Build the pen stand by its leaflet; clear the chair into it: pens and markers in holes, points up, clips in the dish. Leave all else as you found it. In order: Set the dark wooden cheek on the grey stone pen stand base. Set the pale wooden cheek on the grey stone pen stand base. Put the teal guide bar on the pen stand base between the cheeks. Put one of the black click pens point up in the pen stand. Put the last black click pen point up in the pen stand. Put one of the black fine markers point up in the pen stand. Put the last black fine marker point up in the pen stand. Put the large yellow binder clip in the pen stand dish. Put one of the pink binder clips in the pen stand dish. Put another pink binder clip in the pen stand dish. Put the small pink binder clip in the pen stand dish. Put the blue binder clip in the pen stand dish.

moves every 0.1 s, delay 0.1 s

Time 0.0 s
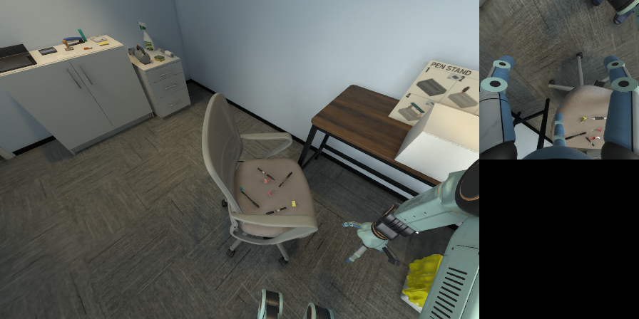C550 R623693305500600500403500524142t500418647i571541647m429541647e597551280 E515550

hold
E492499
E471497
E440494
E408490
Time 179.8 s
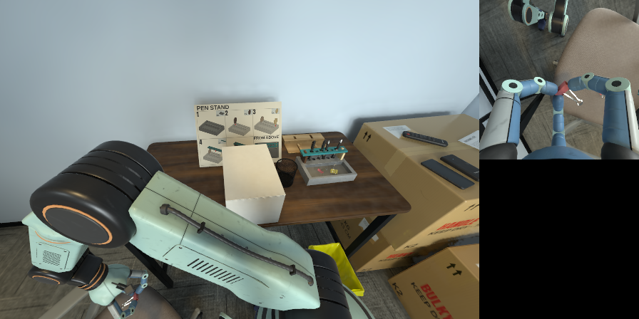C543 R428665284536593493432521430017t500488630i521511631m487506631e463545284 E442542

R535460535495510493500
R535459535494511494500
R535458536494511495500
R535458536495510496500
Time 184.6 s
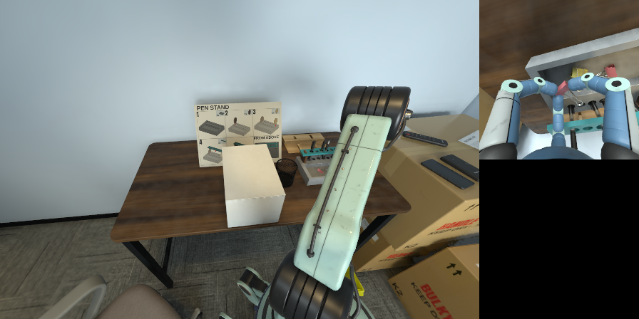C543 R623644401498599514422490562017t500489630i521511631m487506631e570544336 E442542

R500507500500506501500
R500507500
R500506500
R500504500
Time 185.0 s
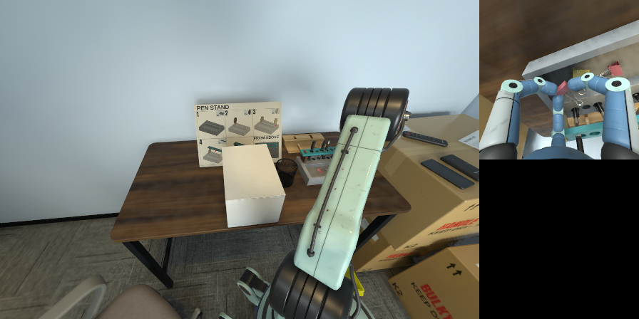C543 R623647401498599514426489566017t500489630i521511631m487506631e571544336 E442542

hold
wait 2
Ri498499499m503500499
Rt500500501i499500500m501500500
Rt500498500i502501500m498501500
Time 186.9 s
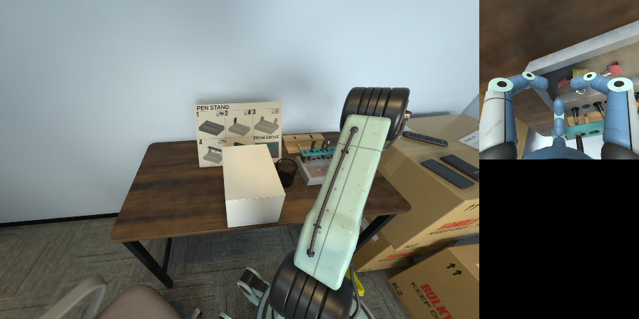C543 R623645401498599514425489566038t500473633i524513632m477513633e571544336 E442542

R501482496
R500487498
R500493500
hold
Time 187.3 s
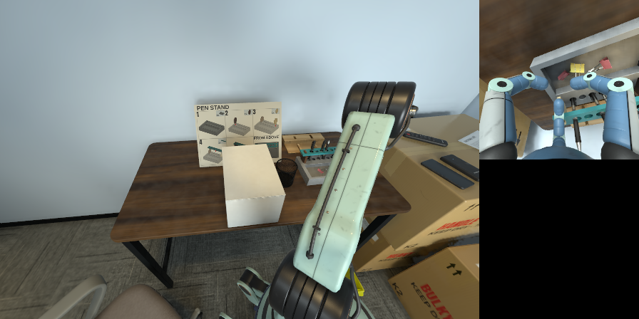C543 R623638400498599514425489566038t500473633i524513632m477513633e569540334 E442542

hold
hold
R495491496498500500500
R487482491496500501500
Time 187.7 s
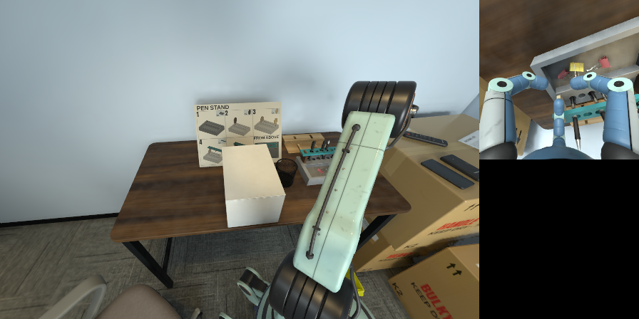C543 R623637399498599514426490566038t500473633i524513632m477513633e569540333 E442542

R474477487494498501500
R463479485491497501500
R453479483489497500500
R445479481487497499500
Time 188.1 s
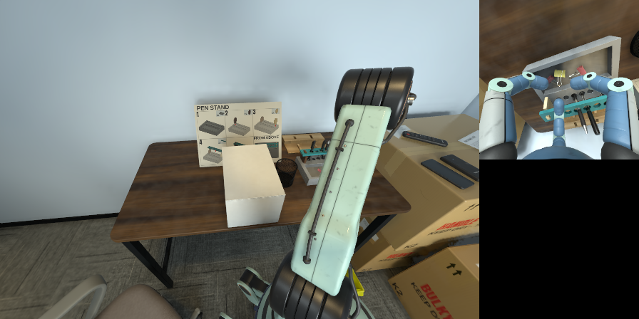C543 R610627393497600503424496565038t500473633i524513632m477513633e562534330 E442542

R443481480487497498500
R442482480487496498500
R442482480488496498500
R441482480489496497500
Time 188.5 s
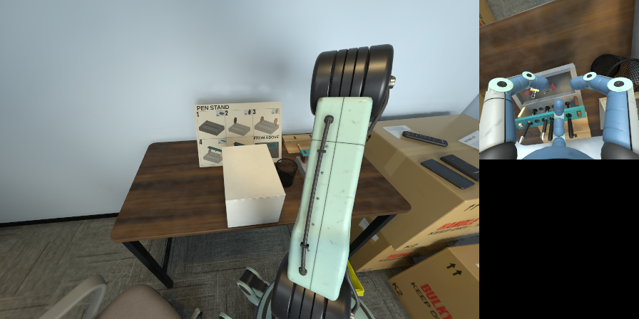C543 R586619384501599486421510560038t500473633i524513632m477513633e546525324 E442542

R440482481491496496500
R439482482492496496500
R440483483493495496500
R438484483495494496500
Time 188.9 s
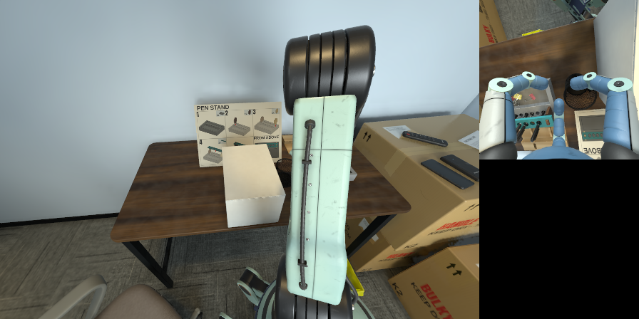C543 R561611375509596474419522554038t500473633i524513632m477513633e531520316 E442542

R438486483497495497500
R438487482498495498500
R438489481498494498500
R437491480499494499500
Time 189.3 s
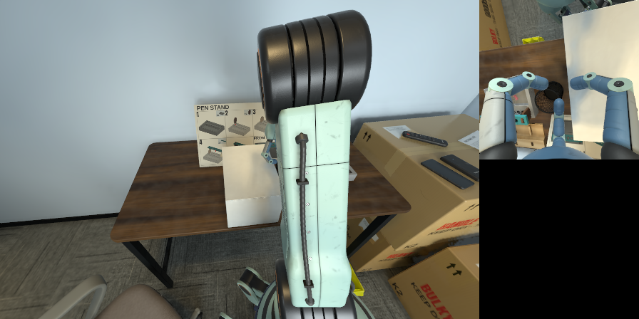C543 R535605367517594472416529546038t500473633i524513632m477513633e521516305 E442542

R437494478499494500500
R439496476499494501500
R439499474499494501500
R441503474499494501500
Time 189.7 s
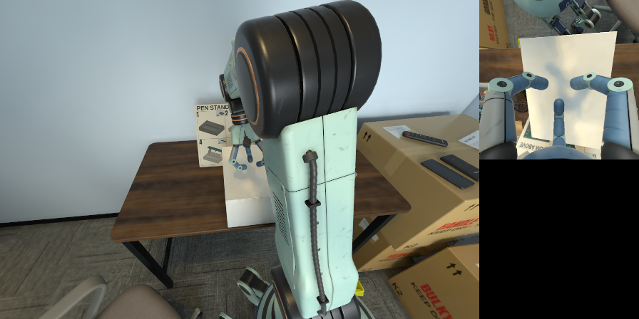C543 R509603357521594473412531537038t500473633i524513632m477513633e516514295 E442542

R442508472499494501500
R444513470498495501500
R446518469498495501500
R448523468497495501500
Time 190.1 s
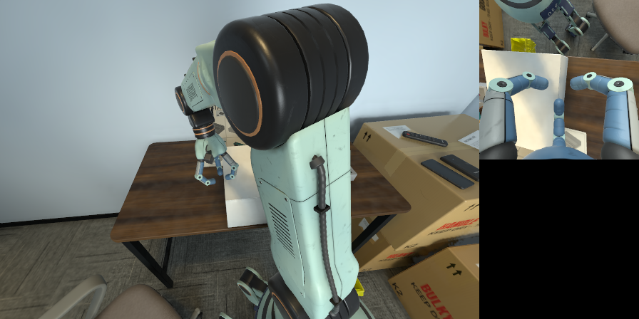C543 R485607344524593474410532529038t500473633i524513632m477513633e513514293 E442542

R450527466497496500500
R452531466498496499500
R456533466498496498500
R458536465499496498500
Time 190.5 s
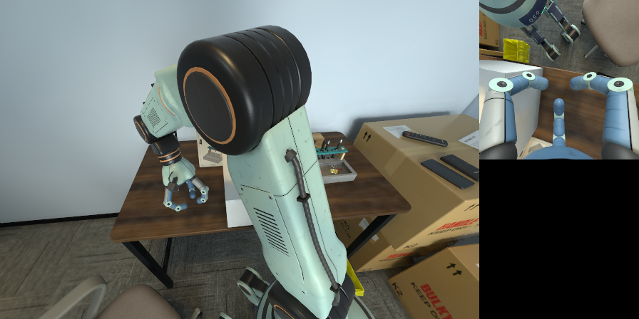C543 R462620327529592473409535521038t500473633i524513632m477513633e501519296 E442542

R459539464500496498500
R461540463500496498500
R463541463501496499500
R464543463502496500500
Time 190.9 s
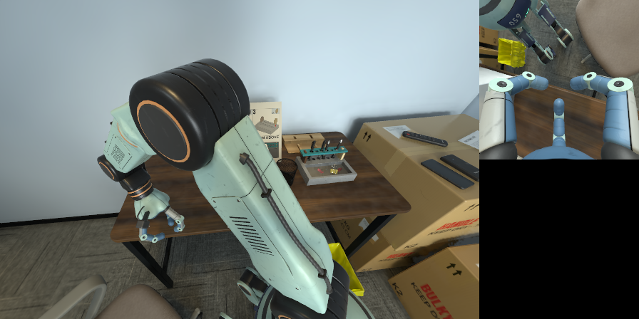C543 R446637312535591476409539516038t500473633i524513632m477513633e486527297 E442542

R466543464503496500500
R467543464503497501500
R467544463504496503500
R466545462504496504500
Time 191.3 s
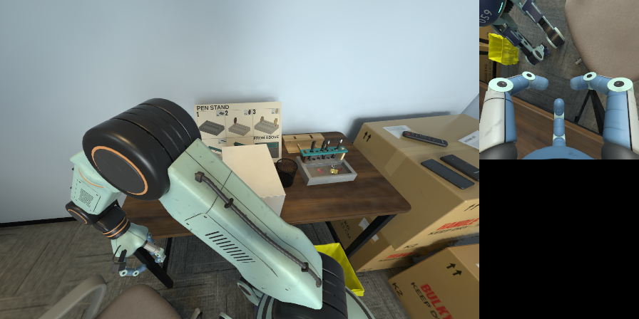C543 R434653298536591481409539513038t500473633i524513632m477513633e475535295 E442542

R466544462505496505500
R466542463505496506500
R466541462504495507500
R466542461504495508500
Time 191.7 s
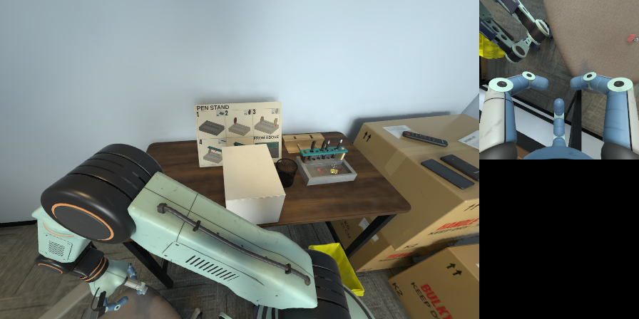C543 R419671282532594490406533509038t500473633i524513632m477513633e461548287 E442542

R467541461504496509500
R467541459504496510500
R468540459503495511500
R469540458502495511500
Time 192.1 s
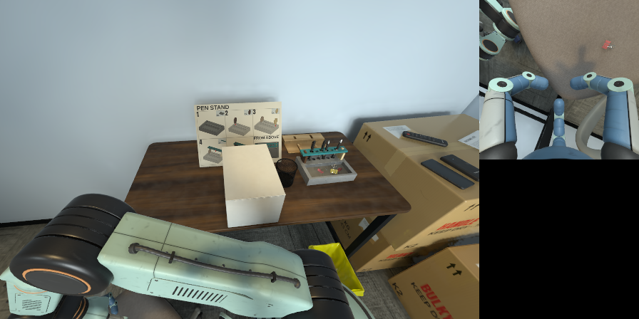C543 R405689266521598498402521504038t500473633i524513632m477513633e452562276 E442542

R472538460501496511500
R475537462500496510500
R481534468500496509500
R485531474500497508500
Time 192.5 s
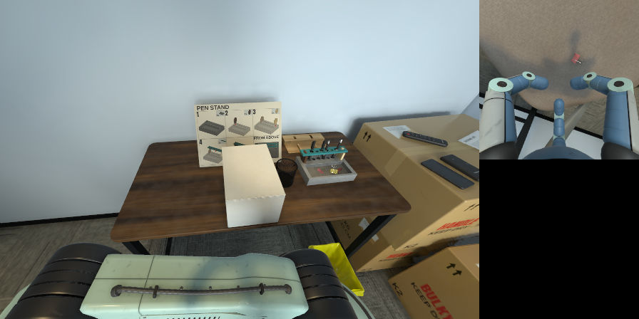C543 R394704249508600500400508498038t500473633i524513632m477513633e446576265 E442542

R490528481499498506500
R494524487499499504500
R497516494
R498509498
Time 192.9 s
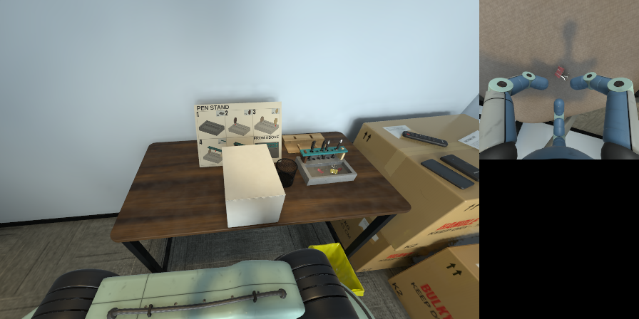C543 R390715242501600500400501496038t500473633i524513632m477513633e444587259 E442542

R500505499
R500502500
hold
hold
hold
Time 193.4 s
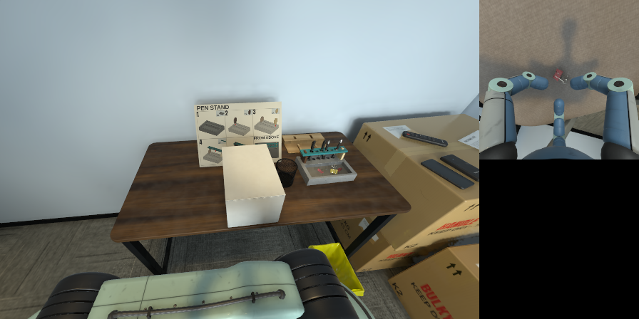C543 R390717242500600500400500496038t500473633i524513632m477513633e444589259 E442542

R501509500500499500500
R501518500500498500500
R501521500500497500500
R501518500
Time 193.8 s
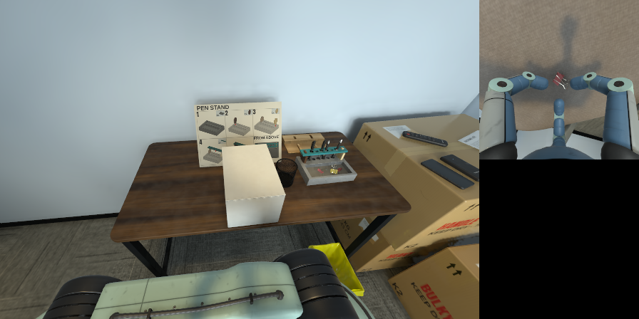C543 R390722242500600500400500494038t500473633i524513632m477513633e443592259 E442542

R501515500500499501500
R501512500
R500509500
R499505500
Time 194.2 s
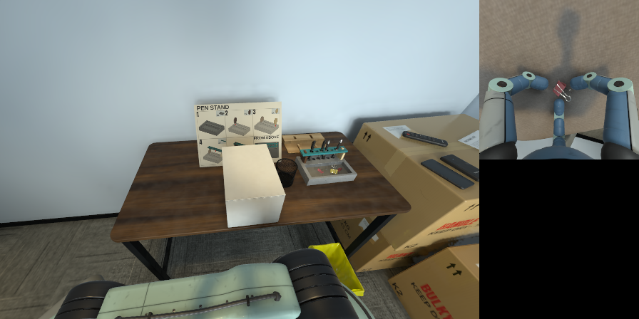C543 R390728242500600500400500492038t500473632i524513632m477513632e443598258 E442542

R500505500
Rt500499501i500501501
hold
Rm499502501
Rt500504501i496499501m504499501
hold
Ri496498501
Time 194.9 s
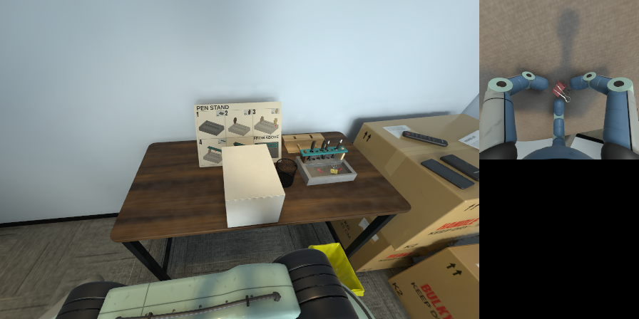C543 R390728242500600500400500492037t500474632i523513632m477513632e443599258 E442542

Rt500503501i496498501m504498501
Ri496498501
Rt500503501i496498501m504498501
Rt500503501i496498501m504498501
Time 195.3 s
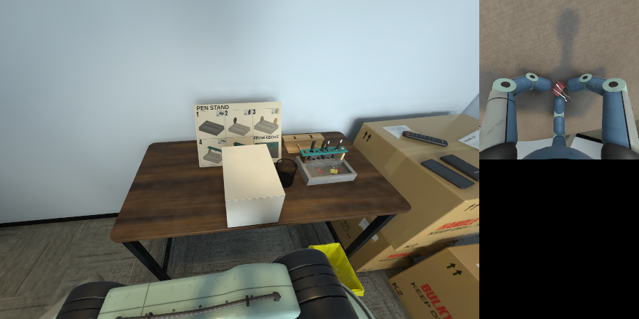C543 R390728242500600500400499492026t500478632i518510632m482510632e443599258 E442542

Rt500503501i496498501m504498501
Rt500503500i496498500m504498500
Rt500503500i496498500m504498500
Rt500504501i496498501m504498501
